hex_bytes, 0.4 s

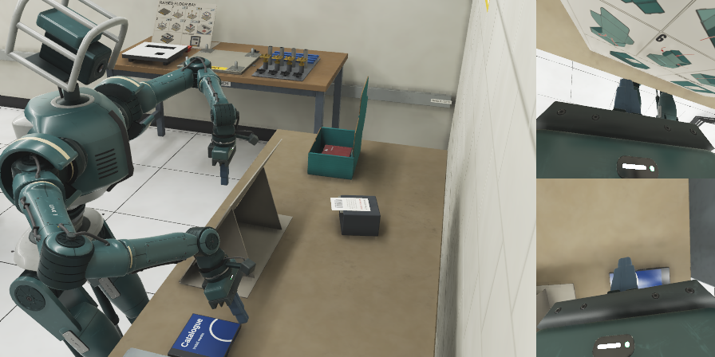R -48 880 1017, 41 91 -9, -20 0 -98, 0. L -120 806 1534, -1 100 0, -16 0 -99, 0. Base. Camera 1757, 1 46 89, 100 -1 0

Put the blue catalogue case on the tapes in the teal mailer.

800800800800800800FF9800800800800800800FFF54E59D6FF
